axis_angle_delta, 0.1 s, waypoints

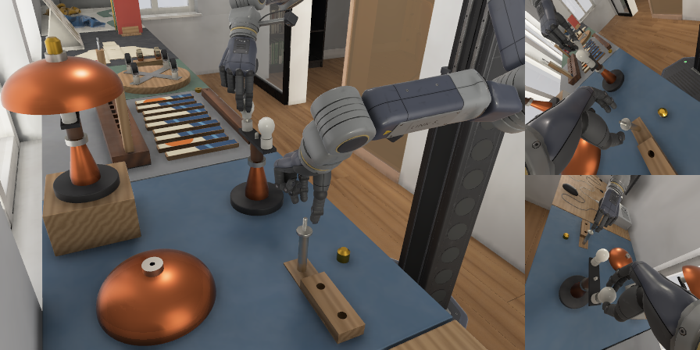R 480 1 1014, 3 -2 -100, 31 95 0, 27, tips 15 25 124, 24 67 126, 7 66 125, -10 43 56, -22 42 51. L 432 310 934, 0 0 -100, -10 99 0, 48, tips 15 -15 125, 23 -78 125, 6 -78 125, -10 -40 66, -21 -39 60. Base. Camera 644 876 1348, -20 -84 -51, -97 22 0

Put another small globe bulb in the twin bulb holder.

right rotation: 0.00 0.00 -1.00 32.3; gripper: 1.2; thumb: 0.2 1.5 -0.3; index: -0.2 -1.0 -0.2; middle: 0.0 -0.4 -0.1; ring: 0.0 0.0 0.0; little: 0.1 -0.1 0.1
left position: 0.1 0.0 0.0; gripper: 4.8; thumb: 0.0 0.0 0.0; index: 0.0 -0.1 0.0; middle: 0.0 0.0 0.0; ring: 0.0 0.0 0.0; little: 0.0 0.0 0.0
base: 0.0 0.0 0.0
